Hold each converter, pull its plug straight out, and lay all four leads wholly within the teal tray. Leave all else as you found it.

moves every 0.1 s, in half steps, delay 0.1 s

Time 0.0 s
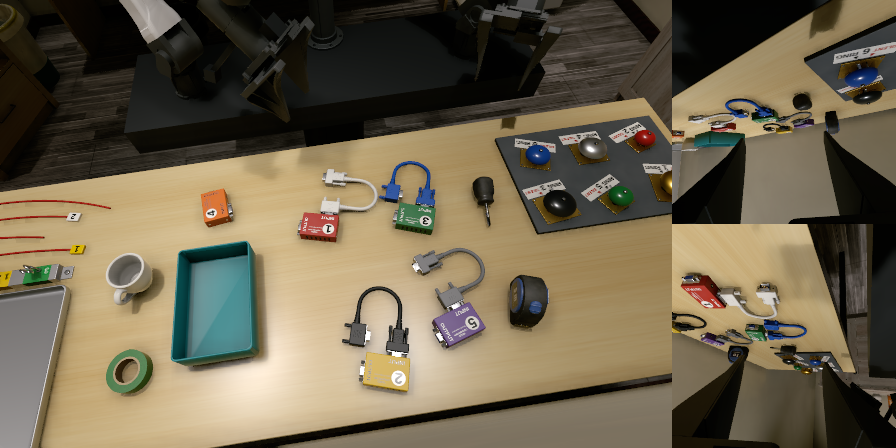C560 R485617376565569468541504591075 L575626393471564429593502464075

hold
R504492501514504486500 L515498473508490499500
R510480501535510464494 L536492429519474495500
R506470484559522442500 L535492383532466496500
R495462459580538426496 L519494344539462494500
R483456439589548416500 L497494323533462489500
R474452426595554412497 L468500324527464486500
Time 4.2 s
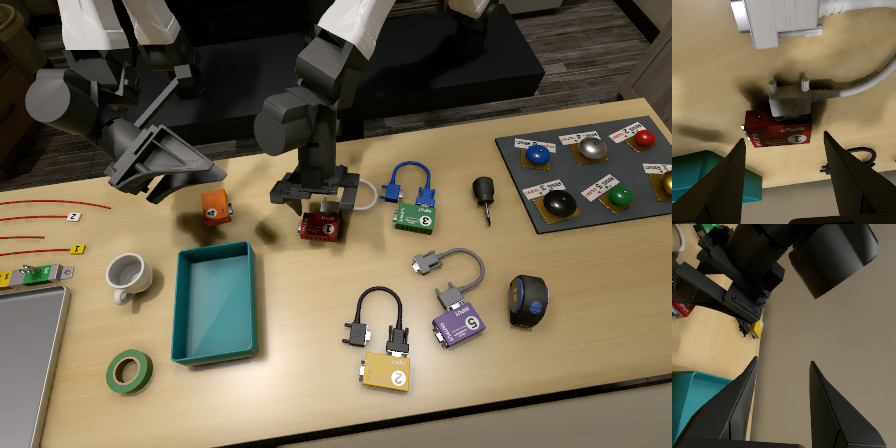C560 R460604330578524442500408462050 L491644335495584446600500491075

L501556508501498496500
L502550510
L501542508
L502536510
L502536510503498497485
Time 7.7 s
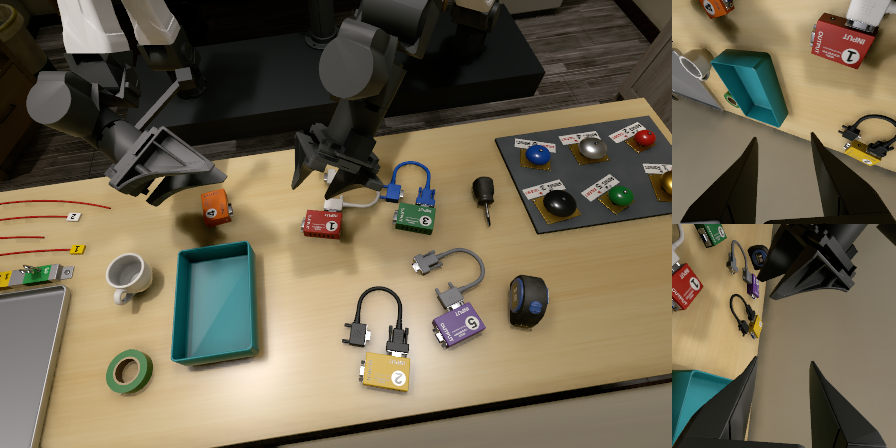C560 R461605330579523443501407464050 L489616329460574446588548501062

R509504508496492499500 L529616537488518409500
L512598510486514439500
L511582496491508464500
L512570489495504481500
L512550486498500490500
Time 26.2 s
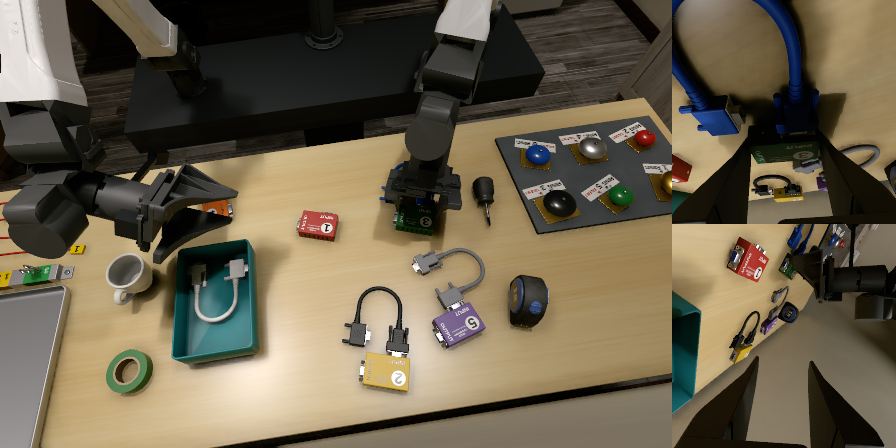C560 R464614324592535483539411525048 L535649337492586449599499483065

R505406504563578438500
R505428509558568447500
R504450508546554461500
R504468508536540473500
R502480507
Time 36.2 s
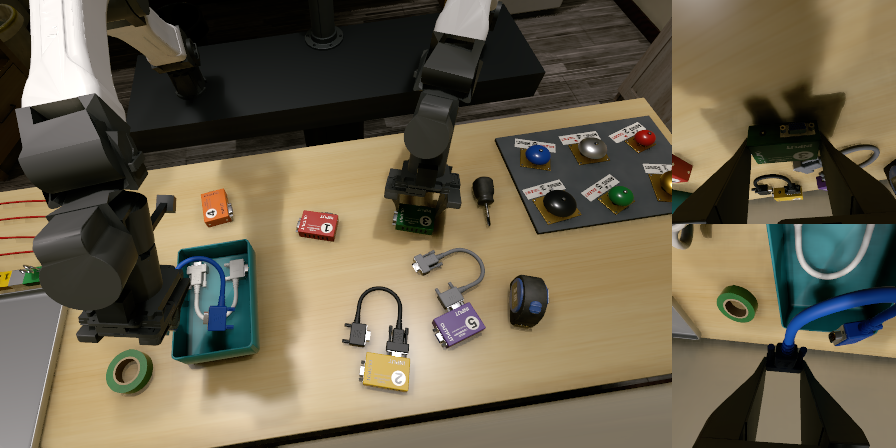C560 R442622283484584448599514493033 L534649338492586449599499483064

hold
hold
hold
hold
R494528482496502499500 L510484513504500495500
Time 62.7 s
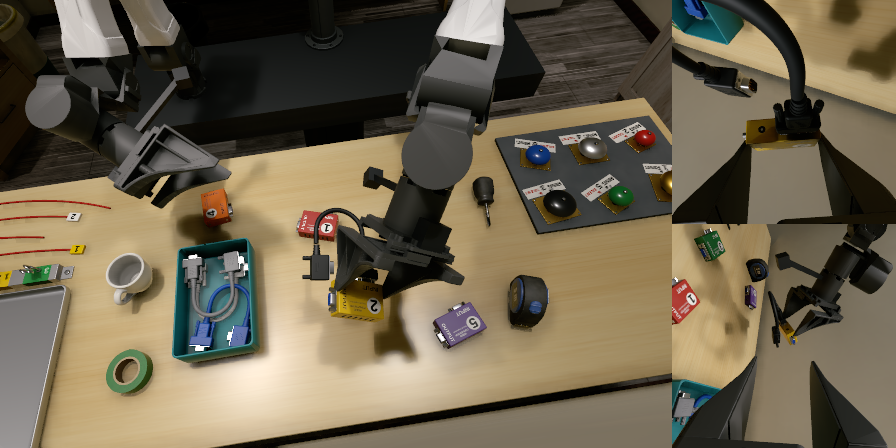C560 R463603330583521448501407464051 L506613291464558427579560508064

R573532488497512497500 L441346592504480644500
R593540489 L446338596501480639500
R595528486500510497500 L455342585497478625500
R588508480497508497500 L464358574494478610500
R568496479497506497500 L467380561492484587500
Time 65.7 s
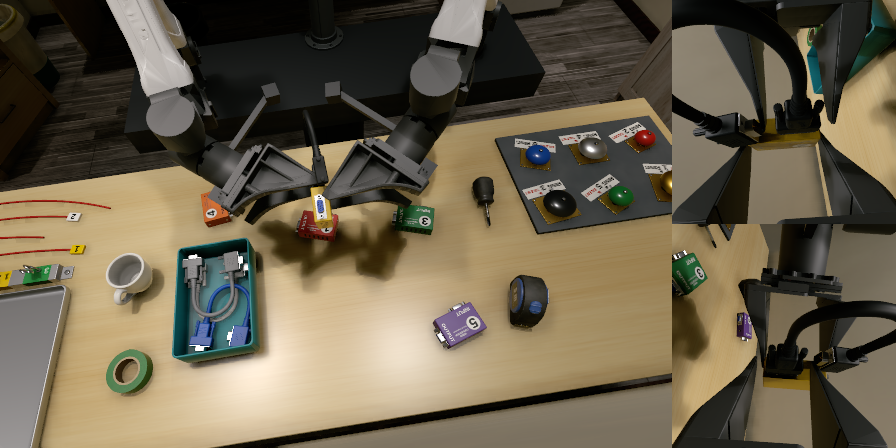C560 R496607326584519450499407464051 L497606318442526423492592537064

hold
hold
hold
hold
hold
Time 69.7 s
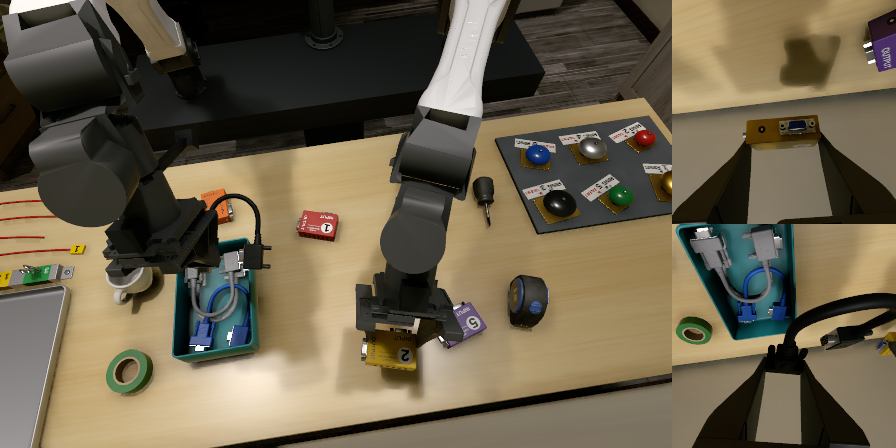C560 R457612298506589454599490494033 L516631277489567427599508492064

R421546405483500536500 L497604482
R426540417487502528500 L495572478
R439528430488502521500 L492534472
R454518443489502517500 L494526476490500499500
R472510458 L495526481
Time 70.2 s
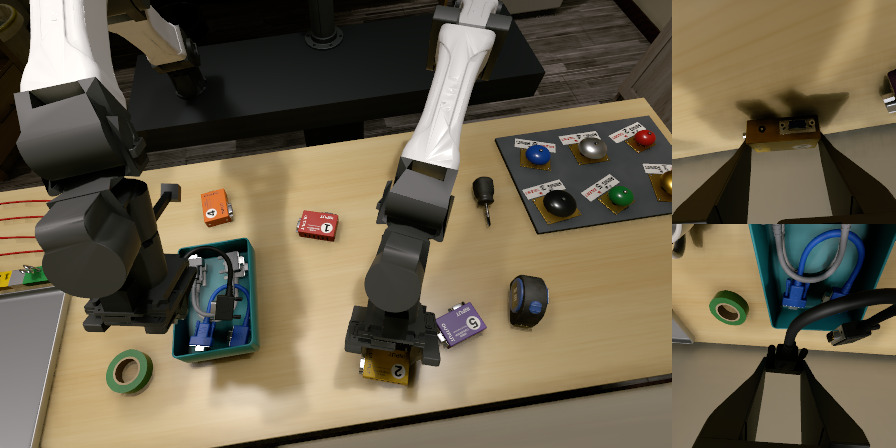C560 R444621285487586450599511493033 L515647275491570429599501488064

R483506470 L497526482
R491502477493500505500
R492502478 L499526489497500497511
hold
hold
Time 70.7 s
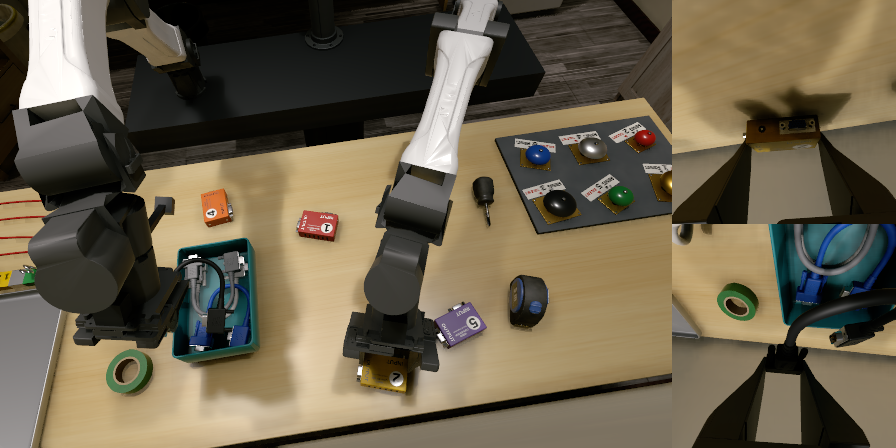C560 R442622282484584448599514492033 L515647273490567427599501488073

hold
hold
hold
hold
R501518483494500500500 L505480507
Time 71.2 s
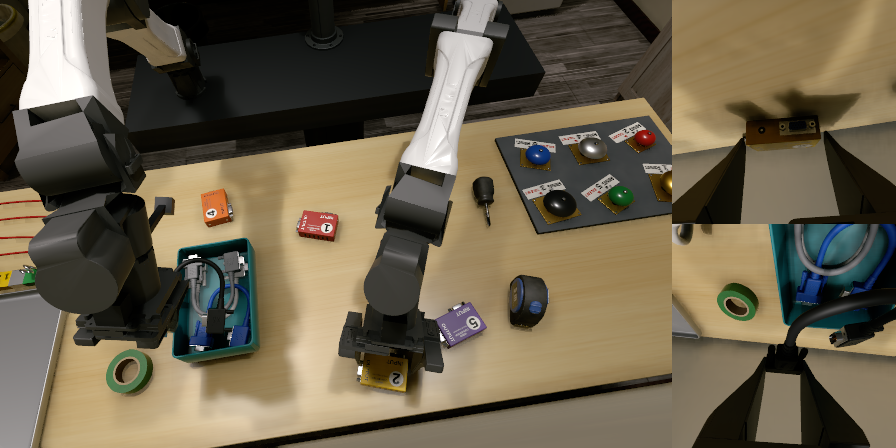C560 R442622282484584448599514493033 L515647273490567427599501488075

R511534483493498496500 L507440519501500496500
R517564486494498495500 L510404532
R521596494498500496500 L514370543500500497500
R523604501501502498500 L525338545493502502500
R525598498500504500500 L539324546486504507500
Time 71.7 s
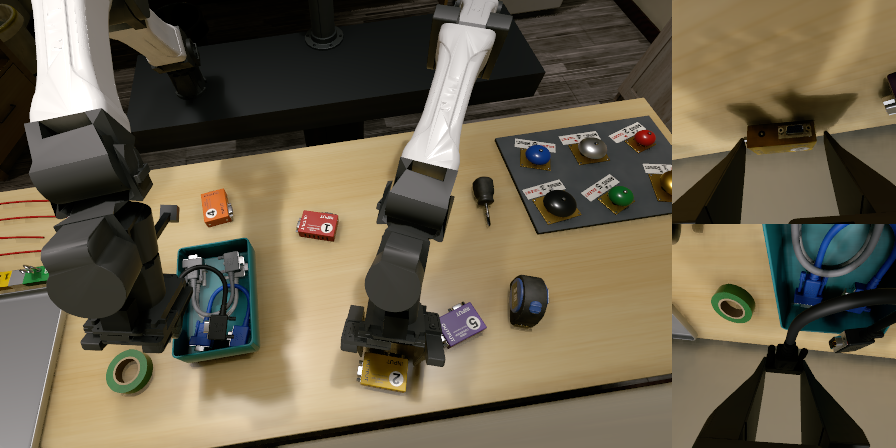C560 R443627282485583447599513493033 L516645277491570429599500488075

R528592495 L560350569489504507500
R528586498499502502500 L576390590496504505500
R519578495 L595430608504502501500
R512572495500502503500 L607458621513500497500
R505562494 L609470634519502495500
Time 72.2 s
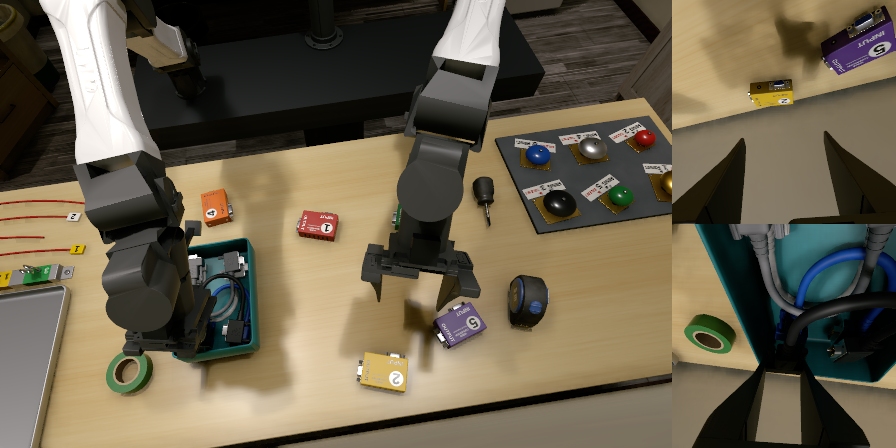C560 R446640283485584449599513493033 L525624291490570429599502487075

R501552496 L608470645522502495500
R501542498 L605464649522504495500
R500534500500502503500 L605462651524504497500
L602464652524506497500
R500530503503502503500 L600470652525506495500
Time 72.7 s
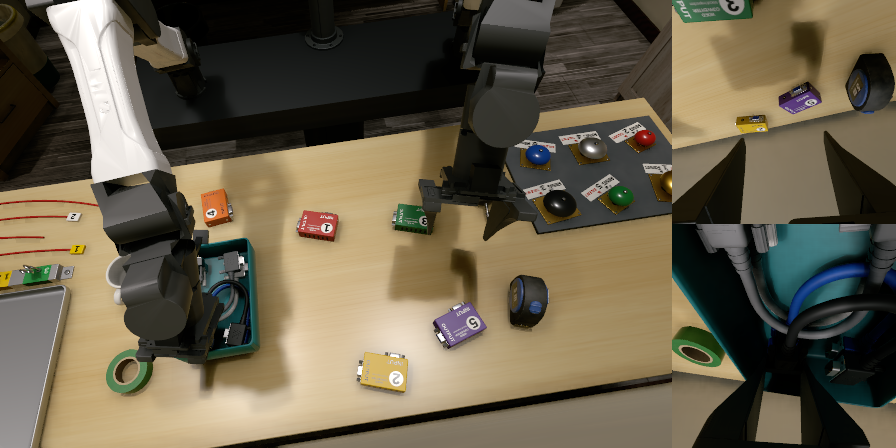C560 R447645282485584448599513493033 L544621315493578438599500490075

L596476656527506496500
L593478659527506496500
L591476655527506496500
L589474648525506498500
L581474634523506498500
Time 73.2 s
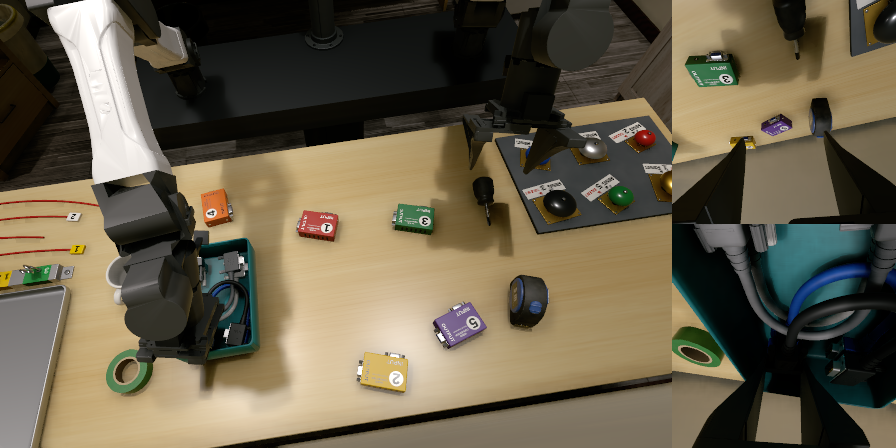C560 R447645282485584448599514493033 L562615338496585447600499491075

L570480619518506500500
L552488596516504500500
L538496576513504500500
L522500552507504501500
L511502533504502501500
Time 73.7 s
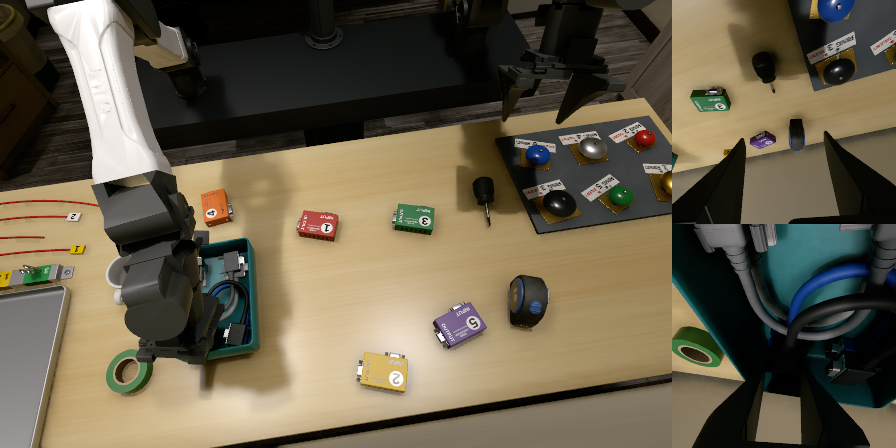C560 R447645282485584448599514493033 L576609355498588453600499493075

hold
hold
hold
R500526503503502503510
R500526503503502503509
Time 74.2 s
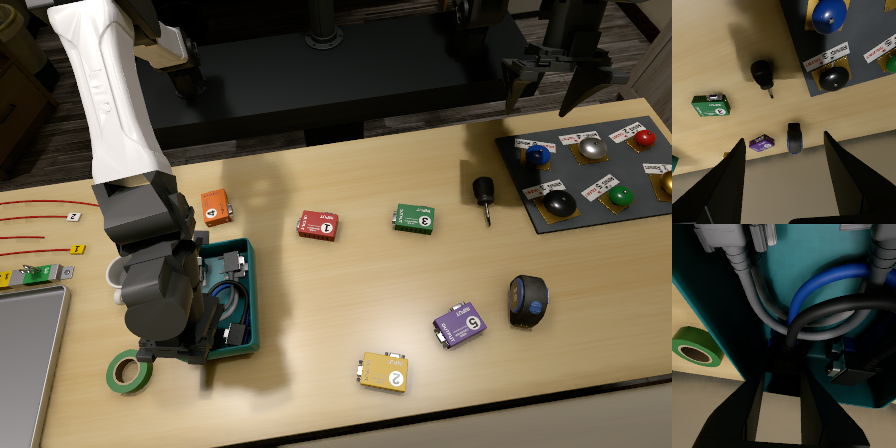C560 R447645282485584448599514493033 L576609357498588453600499492075

hold
R500526503
hold
hold
hold
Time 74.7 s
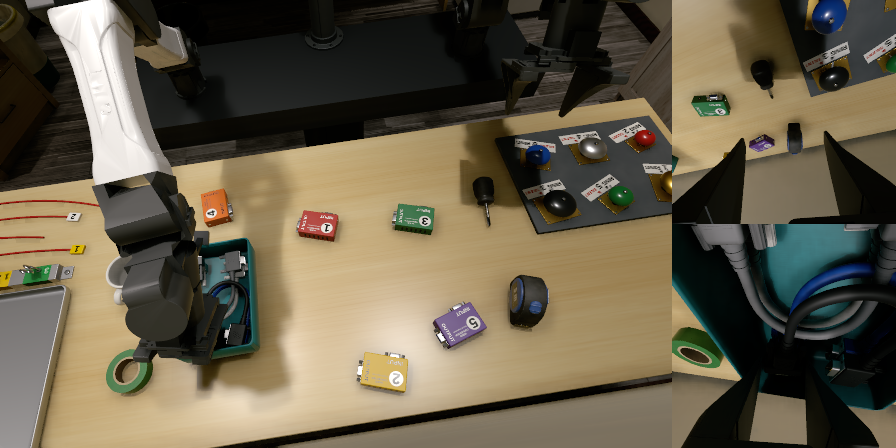C560 R447645282485584448599514493042 L576609357498588453600499492075

R500482506
R499442507
R499412510502500501500
R500388513500498500503
R498380527498490496500
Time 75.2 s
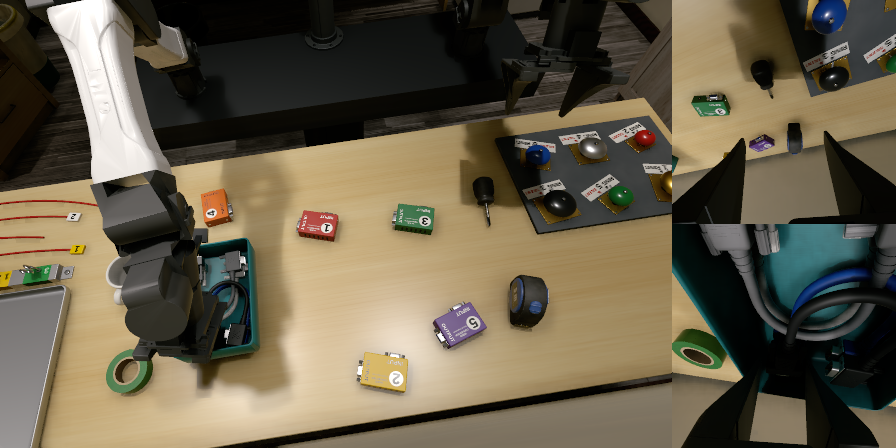C560 R446643283484586451599515494042 L576609357498588453600499492075

R496380549498480490509
R494388573495470488500
R492406603496462486506
R486430629500460487500
R482444642503460487506
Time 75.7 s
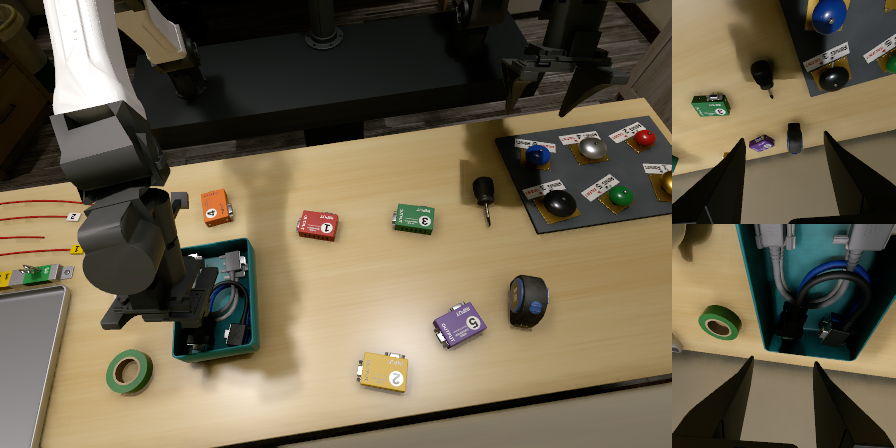C560 R445627291491585449599511501057 L576609357498588453600499492075

R482450652509460486500
R484450662513460488506
R484450662513460488500
R484454659515462489504
R483462648513466490500
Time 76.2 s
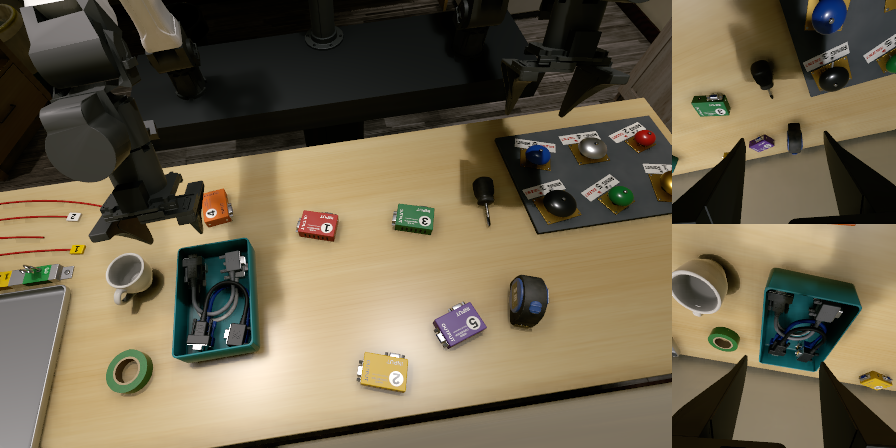C560 R441618317506588452598505521069 L576609357498588453600499492075

R484470628512470492500
R487480602
R490486578508482494500
R493492552505488497500
R493498533
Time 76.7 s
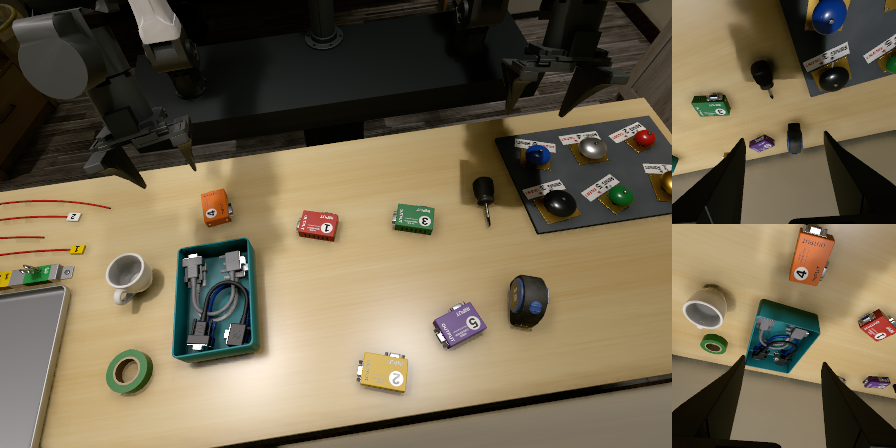C560 R438611336516588456594500535073 L576609357498588453600499492075

R495500522504496498500
hold
hold
hold
hold
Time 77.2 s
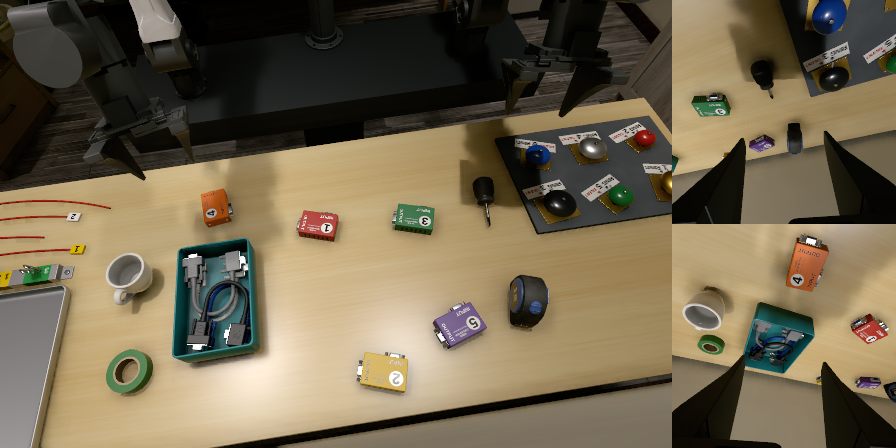C560 R438610338517588457593500537073 L576609357498588453600499492075

hold
hold
hold
hold
hold
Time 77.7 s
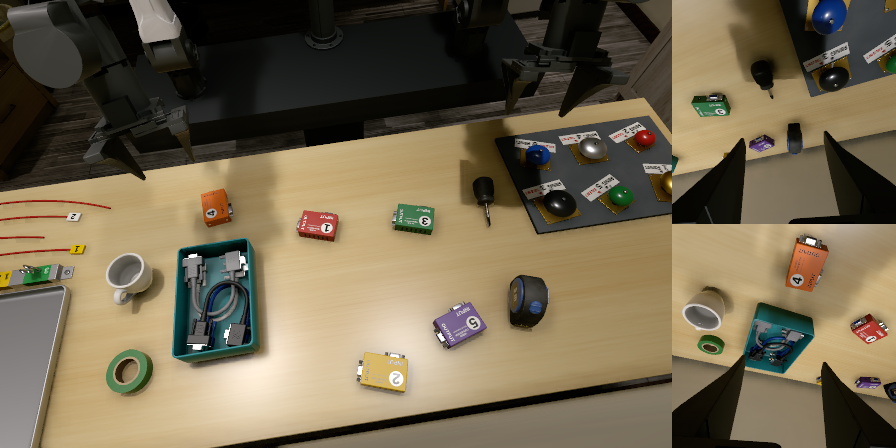C560 R438610338518588457593500537073 L577609357498588453600499492075

hold
hold
hold
hold
L501502514
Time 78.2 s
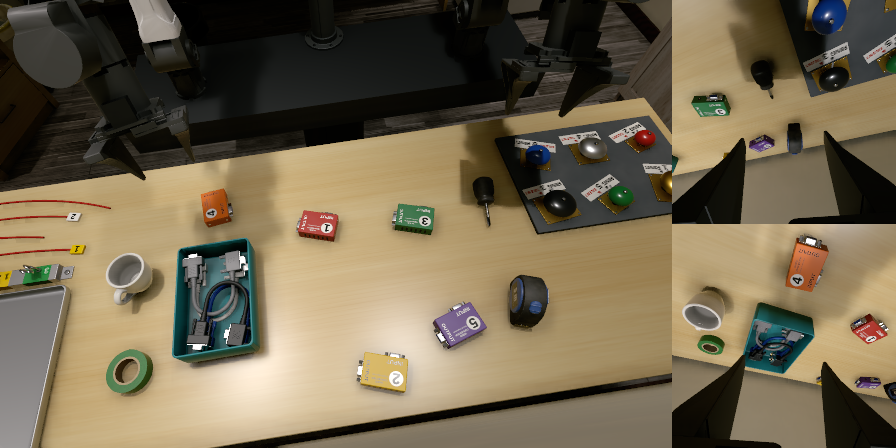C560 R438610338518588457593500537073 L577609357498588453600499492075

done
